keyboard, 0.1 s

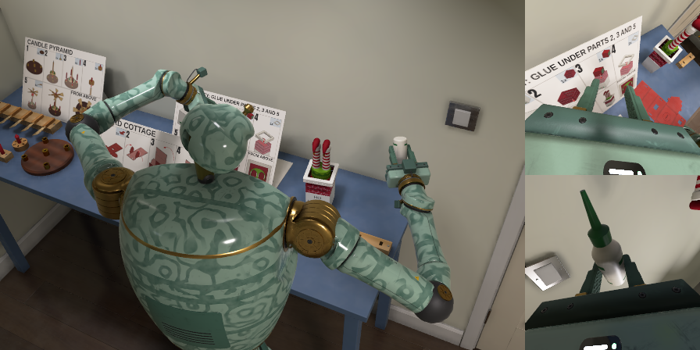R 329 1072 1207, -5 -7 100, -100 1 -5, 37. L -204 1089 1447, 66 72 20, 28 0 -96, 46. Base. Camera 1375, -4 69 72, 100 6 0

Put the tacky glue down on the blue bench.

R> x6 B 9 8 2.5
